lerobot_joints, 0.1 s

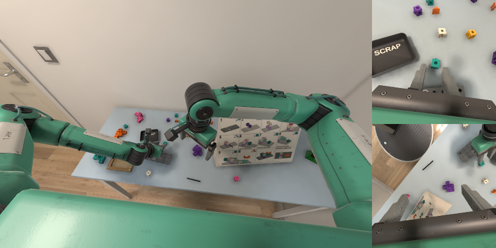R joints 80 18 -79 124 86 -101 -38, 382 3 1059, 0 1 -100, 61 79 1, 110. L joints 75 50 -125 122 -3 -54 -81, 509 192 827, 68 -23 -70, -32 -95 -1, 32. Torso joints 695. Base. Head 6 50. Camera 132 10 1481, 64 7 -77, 11 -99 0
{"right_j1.pos": 80.1, "right_j2.pos": 18.1, "right_j3.pos": -78.7, "right_j4.pos": 124.1, "right_j5.pos": 86.4, "right_j6.pos": -101.3, "right_j7.pos": -37.7, "right_grip.pos": 100, "left_j1.pos": 75.4, "left_j2.pos": 50.2, "left_j3.pos": -125.0, "left_j4.pos": 122.3, "left_j5.pos": -2.7, "left_j6.pos": -53.6, "left_j7.pos": -80.7, "left_grip.pos": 29, "t1.pos": 695.0, "forward.pos": 0.0, "left.pos": 0.0, "turn_left.pos": 0.0, "pan.pos": 6.2, "tilt.pos": 50.0}

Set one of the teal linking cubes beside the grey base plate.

{"right_j1.pos": 80.1, "right_j2.pos": 18.1, "right_j3.pos": -78.7, "right_j4.pos": 124.1, "right_j5.pos": 86.4, "right_j6.pos": -101.3, "right_j7.pos": -37.7, "right_grip.pos": 100, "left_j1.pos": 74.4, "left_j2.pos": 49.2, "left_j3.pos": -124.5, "left_j4.pos": 120.5, "left_j5.pos": -3.2, "left_j6.pos": -52.6, "left_j7.pos": -79.9, "left_grip.pos": 29, "t1.pos": 695.0, "forward.pos": 0.1, "left.pos": 0.1, "turn_left.pos": 0.0, "pan.pos": 6.2, "tilt.pos": 50.0}
